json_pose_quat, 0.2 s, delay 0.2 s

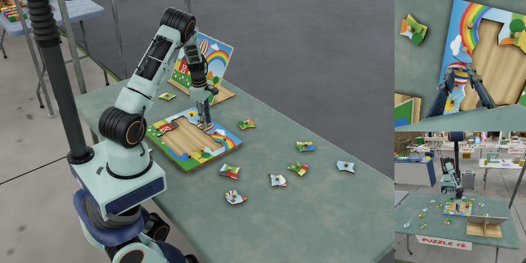R 505 228 52, 7 -13 -99, -88 -47 0, 34. Base. Camera -312 -888 1019, 46 66 -59, 81 -59 -3
{"arm": {"position": [0.505, 0.228, 0.052], "rotation": [0.037, 0.856, -0.512, 0.061], "gripper": 0.034}, "base": [0.000, 0.000, 0.000]}

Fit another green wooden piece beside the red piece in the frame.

{"arm": {"position": [0.522, 0.170, 0.091], "rotation": [0.025, 0.796, -0.603, 0.055]}}
